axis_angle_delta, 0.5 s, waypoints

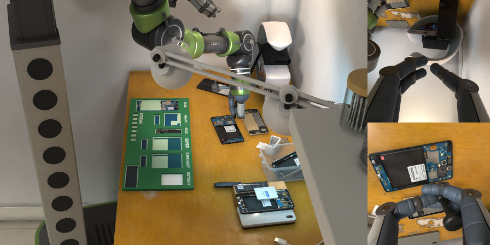R 447 -59 45, 2 16 -99, 13 98 16, 0, tips 0 4 125, 12 -1 128, -12 4 127. L 438 165 302, 71 -29 -64, 35 94 -4, 4, tips 0 11 146, 12 -10 147, -12 -10 147. Base. Camera -116 -1398 1054, 23 78 -58, 96 -28 0

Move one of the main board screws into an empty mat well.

right position: 1.6 0.8 -0.2; rotation: 0.00 0.00 1.00 77.4; thumb: 0.0 1.4 -1.3; index: 0.0 -1.4 -1.0; middle: 0.0 -1.1 -0.7
left position: 0.0 0.0 0.0; gripper: 0.5; thumb: 0.0 0.1 0.0; index: 0.0 0.0 0.0; middle: 0.0 0.0 0.0
base: 0.0 0.0 0.0
